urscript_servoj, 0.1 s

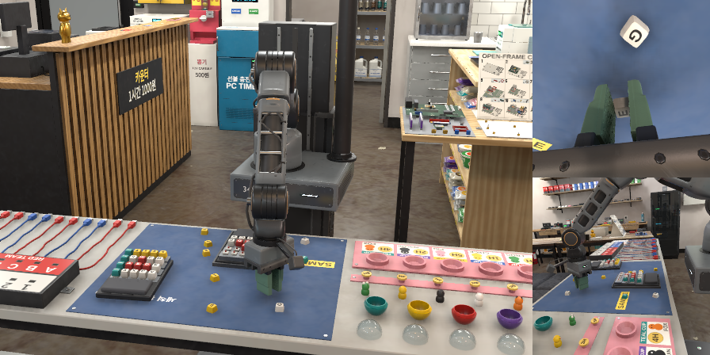R joints -13 56 81 0 43 -45, 582 123 27, 0 0 -100, 85 -53 0, 17. Torso joints 462. Base. Camera 1699 434 651, -91 -26 -31, -28 96 0
servoj([-0.2309, 0.9831, 1.4111, 0.0005, 0.7453, -0.7811])
rq_move(208)
set_torso([0.462])
set_base([0.000, 0.000, 0.0000])

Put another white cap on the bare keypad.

servoj([-0.2156, 0.8817, 1.5043, 0.0008, 0.7550, -0.5931])
rq_move(218)
set_base([0.000, 0.000, -0.0001])
